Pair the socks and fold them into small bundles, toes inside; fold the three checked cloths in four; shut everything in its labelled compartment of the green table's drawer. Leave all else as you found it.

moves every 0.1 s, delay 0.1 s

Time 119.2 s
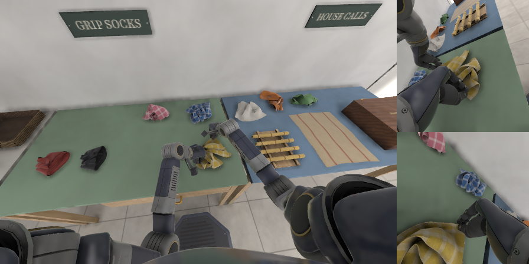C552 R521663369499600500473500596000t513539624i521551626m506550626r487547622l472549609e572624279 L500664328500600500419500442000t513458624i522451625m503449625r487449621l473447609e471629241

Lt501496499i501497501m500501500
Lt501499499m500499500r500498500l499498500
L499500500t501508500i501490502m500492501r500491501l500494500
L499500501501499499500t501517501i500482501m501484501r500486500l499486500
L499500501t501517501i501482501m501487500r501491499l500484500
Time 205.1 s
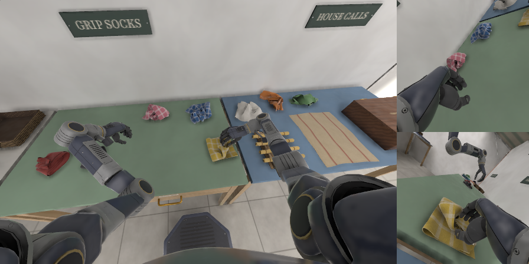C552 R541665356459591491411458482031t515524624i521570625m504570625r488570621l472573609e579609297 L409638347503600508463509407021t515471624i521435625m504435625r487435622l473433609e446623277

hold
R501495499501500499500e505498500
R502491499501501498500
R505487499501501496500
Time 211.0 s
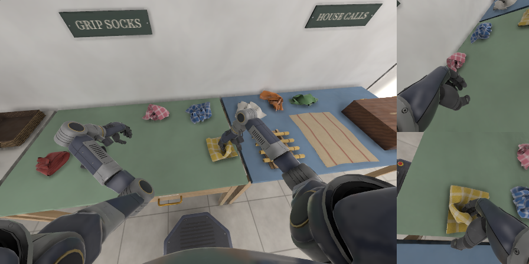C552 R547662346539591483412542523080t515499624i521594626m504594625r488595621l472594607e587613285 L409638347503600508463509407021t515471624i521435625m504435625r487435622l473433609e446623277

R511498497
R509498497m500501500
R506499498
R503499498
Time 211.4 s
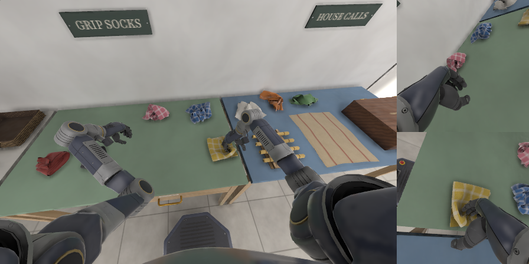C552 R551661345539591483412542523080t515499624i521594626m504594625r488595621l472594607e589614283 L409638347503600508463509407021t515471624i521435625m504435625r487435622l473433609e446623277

R501499499
hold
hold
hold
R504500498
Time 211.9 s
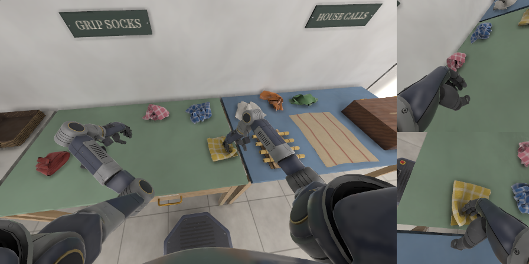C552 R552661345539590483412542523081t515499624i521594626m504595625r488595621l472594607e589614283 L409638347503600508463509407021t515471624i521435625m504435625r487435622l473433609e446623277

R508500498
R511501497
R512501497
R512500498
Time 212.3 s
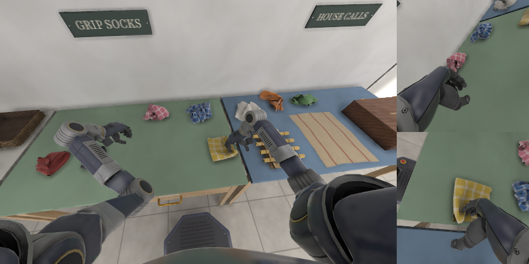C552 R556662344539591483412542523081t515499624i521594626m504595625r488595621l472594607e590614281 L409638347503600508463509407021t515471624i521435625m504435625r487435622l473433609e446623277

R511499499
R509497499
R508494499e506495502
R506486500
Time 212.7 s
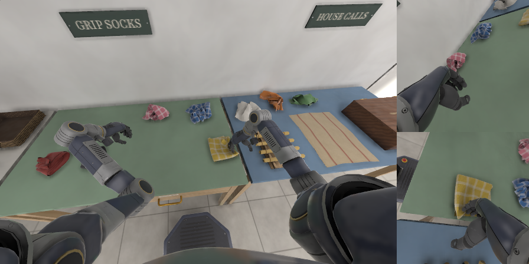C552 R560661344539591483412542523081t515499624i521594626m504595625r488595621l472594607e591614280 L409638347503600508463509407021t515471624i521435625m504435625r487435622l473433609e446623277

R504479501
R502481503500497500500
R498488504500493500500
R491493507500490500500
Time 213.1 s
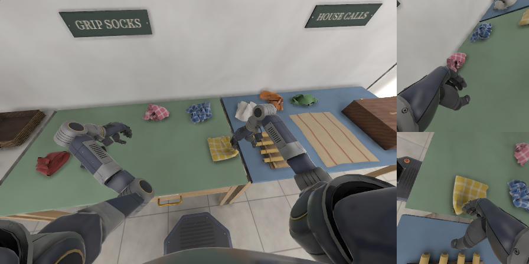C552 R562654346539591484411542520081t515499624i521594626m504595625r488595621l472594607e594611282 L409638347503600508463509407021t515471624i521435625m504435625r487435622l473433609e446623277

R484496511500487500500
R477498516500486500500
R472498520500486500500
R466498524500486500500
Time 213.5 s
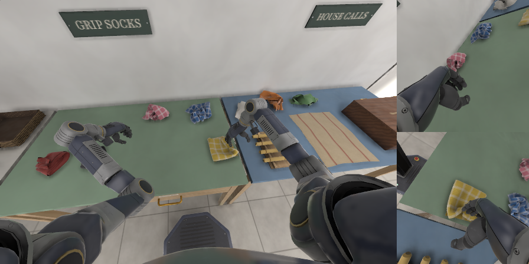C552 R554653352542590492409542502081t515499624i521594626m504595625r488595621l472594607e591607290 L409638347503600508463509407021t515471624i521435625m504435625r487435622l473433609e446623277

R464499525500487500500
R468499521501489500500
R475499516501492500500
R486499508
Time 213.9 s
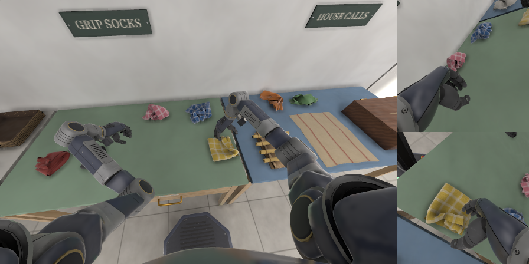C552 R540652362543590499411542485081t515499624i521594626m504595625r488595621l472594607e581601304 L409638347503600508463509407021t515471624i521435625m504435625r487435622l473433609e446623277

hold
hold
hold
hold
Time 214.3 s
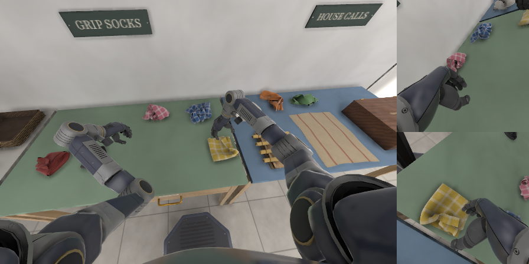C552 R538652364543590501411542484081t515499624i521594626m504595625r488595621l472594607e578599306 L409638347503600508463509407021t515471624i521435625m504435625r487435622l473433609e446623277

hold
R500501498500498499500t500510500i500492500m500491500r500491500l500495502
R501504496500497498500t500512500i500489500m500488500r500488500
R501507494501497498500t500502500i500501500m500499500r500495500
R502509494501496497500t501510500i500496500m500498500r500496500l500495500e502500499
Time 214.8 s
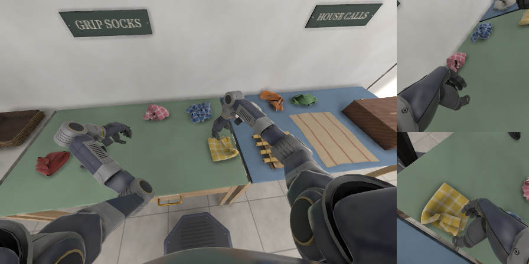C552 R538654363544590502412544481063t515508624i521586626m504586625r488586621l472590609e578599306 L409638347503600508463509407021t515471624i521435625m504435625r487435622l473433609e446623277

R502510494501495496500t500503500m500496500l500498500
R502510496501496496500i500497500m500495500r500497500l500497500
R502510497501497497500t500501500i500500499m500499500l500499500
R502511498501497498500t501512499i500494500m500498500
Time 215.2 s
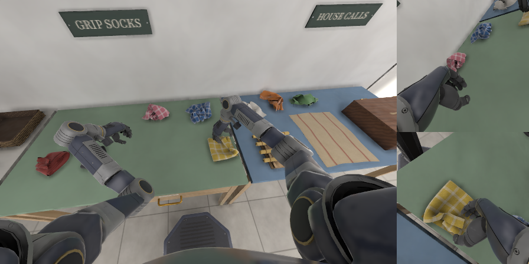C552 R539658362549587506416549477058t515511624i521585626m504584625r488583622l472586609e578600305 L409638347503600508463509407021t515471624i521435625m504435625r487435622l473433609e446623277

R502511498t500499500i500497500m500499500
R501510498t500497500
R501508499
R501506499
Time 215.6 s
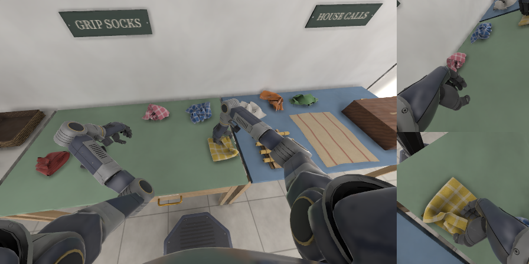C552 R540663362550586507417550475054t515513624i521582625m504583625r488583622l472585609e578602305 L409638347503600508463509407021t515471624i521435625m504435625r487435622l473433609e446623277

hold
hold
hold
R502499500
R505499500
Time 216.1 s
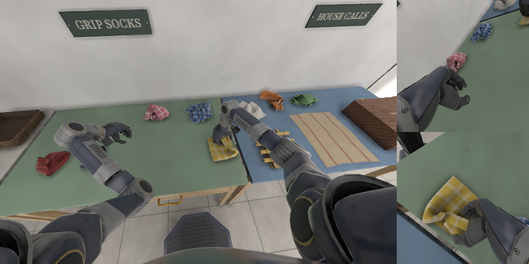C552 R540664362550586507417550475055t515512624i521582625m504583625r488583622l472585609e577602304 L409638347503600508463509407021t515471624i521435625m504435625r487435622l473433609e446623277

R507499501
R509499502
R510499502
R510499501
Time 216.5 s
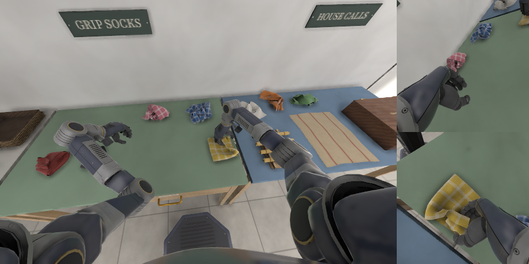C552 R543664362550586507417550475055t515512624i521582625m504583625r488583622l472585609e578602304 L409638347503600508463509407021t515471624i521435625m504435625r487435622l473433609e446623277

R510499502
R510499502
R510499502
R510498502
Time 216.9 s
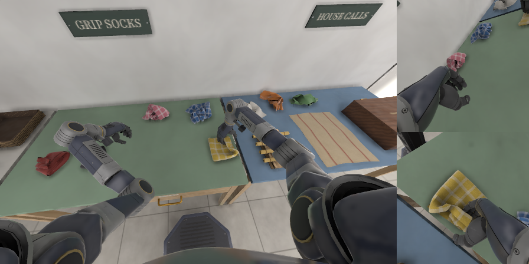C552 R547664364550586507417550475055t515512624i521582625m504583625r488583622l472585609e580602304 L409638347503600508463509407021t515471624i521435625m504435625r487435622l473433609e446623277

R510498501
R510499501
R510499502
R510498502
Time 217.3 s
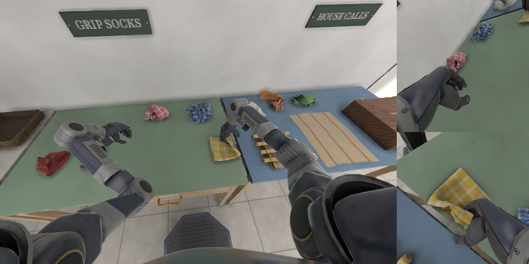C552 R551664365550586507417550475055t515512624i521582625m504583625r488583622l472585609e581601303 L409638347503600508463509407021t515471624i521435625m504435625r487435622l473433609e446623277

R511498502
R512498502
R512498502
R511497501
